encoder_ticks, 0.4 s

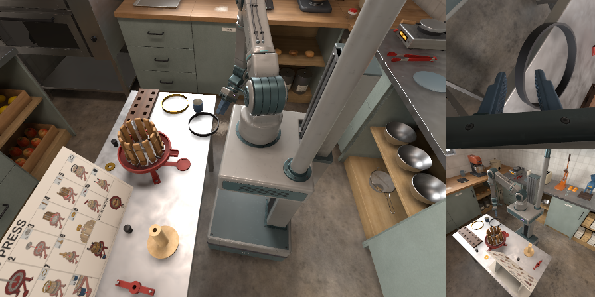R joints 74 59 -1 117 46 45 93, 247 -267 39, 36 57 -74, 40 62 67, 34. Torso joints 599. Base. Camera 101 567 840, 9 -60 -80, -99 -17 1
2891,2723,2037,3378,2571,2565,3106,34,599,0,0,2048

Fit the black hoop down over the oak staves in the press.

2971,2849,2055,3252,2507,2780,3107,34,598,0,0,2048
